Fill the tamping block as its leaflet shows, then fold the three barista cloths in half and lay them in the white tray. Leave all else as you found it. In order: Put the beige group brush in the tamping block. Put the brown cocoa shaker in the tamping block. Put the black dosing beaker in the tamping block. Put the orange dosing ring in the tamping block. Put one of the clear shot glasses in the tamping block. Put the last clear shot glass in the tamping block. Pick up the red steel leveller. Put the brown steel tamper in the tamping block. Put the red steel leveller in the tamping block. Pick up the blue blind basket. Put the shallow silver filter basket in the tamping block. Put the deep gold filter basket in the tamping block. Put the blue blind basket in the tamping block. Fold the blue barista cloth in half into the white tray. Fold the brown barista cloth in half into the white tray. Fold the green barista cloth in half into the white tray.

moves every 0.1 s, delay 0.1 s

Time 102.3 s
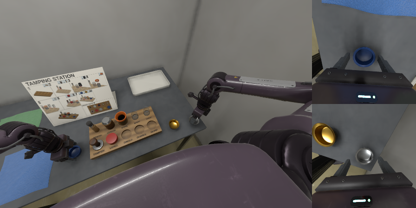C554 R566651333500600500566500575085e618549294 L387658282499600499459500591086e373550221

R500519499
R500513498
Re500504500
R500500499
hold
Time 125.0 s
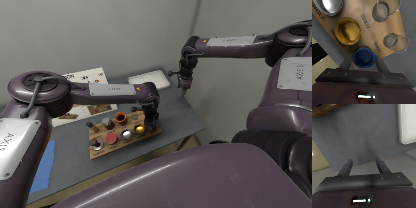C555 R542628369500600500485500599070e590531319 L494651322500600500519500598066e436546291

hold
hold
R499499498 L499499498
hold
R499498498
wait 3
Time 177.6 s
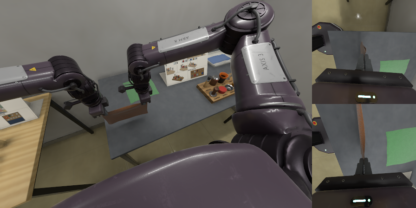C555 R484616341494599515465484592002e559523328 L435616323495599515466484593002e392524260

R502472515511499504500 L502472512511499504500
R502473514511499504500e510487493 L502473511510499504500
R501476512510499503500e508488494 L502476510509499504500
R500480510508499502500e506492496 L501479509509499503500
R500483508507499502500e505495497 L500484507507500502500
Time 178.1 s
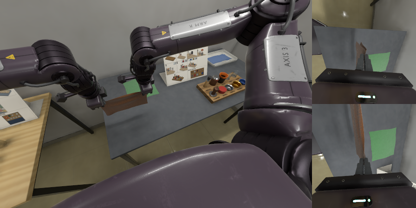C555 R484602349487593534465464587002e564517324 L436601330487593533466464587002e393517258

R500487505505499502500e504496497 L500488504505500501500
R501491503503500501500 L501491502503499501500
L501495501
R501499500501500500500 L501498500501500501500
R500500499
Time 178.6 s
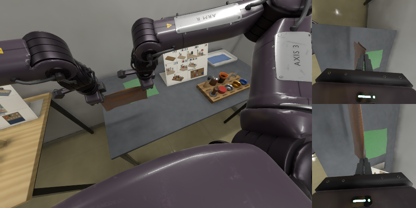C555 R485596351485591539466458584002e566515323 L436597332485591539466458584002e394516257

hold
hold
hold
L500500498
hold
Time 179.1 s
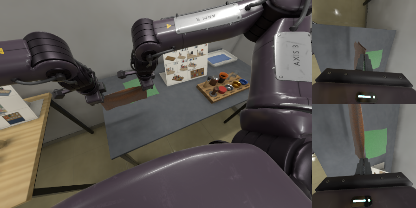C555 R485597351485591540466458584002e566515323 L436597332485590540466457584002e394516257

R500499498
L500499499
hold
hold
hold
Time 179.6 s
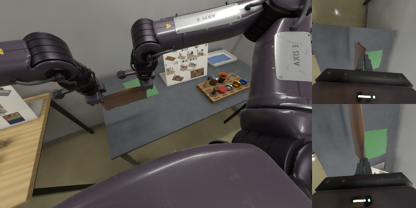C555 R484597351485591540466458584002e566515323 L436597332485590540466457584002e394516257

hold
hold
B500499500
B501496500
B503492500
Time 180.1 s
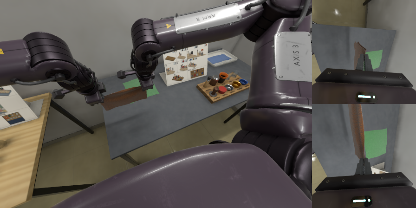C554 R484597351485591540466458584002e566515323 L436597332485590540466457584002e394516257

L502499500500500500500 B504487499
B505483499
B507479499
L502499499 B508474499
B509470499
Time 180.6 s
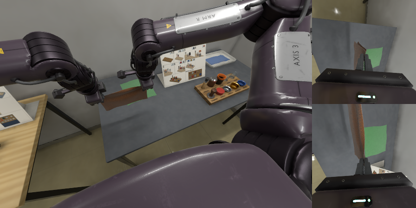C554 R485597351485591540466458584002e568515324 L436597332485591540466458584002e395516258

B510467498
B511464498
B513460498
B514456498
B514453498
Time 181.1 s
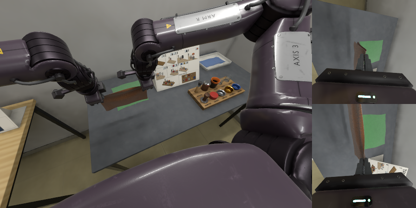C554 R485596351485591540465458584002e569515325 L436597332485591540466457584002e396516259

B515450498
B517447497
B517444497
B518442498
B519440498
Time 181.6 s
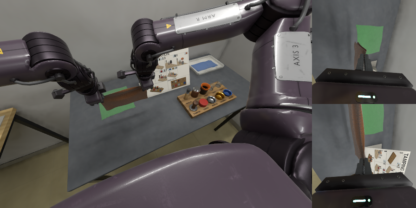C554 R484597351485591540465458584002e569515325 L436597332485591540466458584002e397516259

B519439497
B519437497
B520435497
B520434497
B520434497
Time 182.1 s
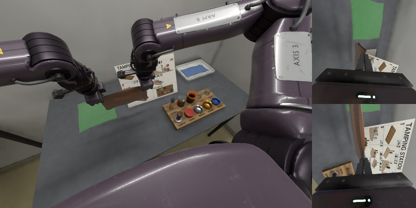C554 R484597351485591540466458584002e569515326 L436597332485591540466458584002e397516260

B521433497
B521432497
B521433497
B521433497
B520433497
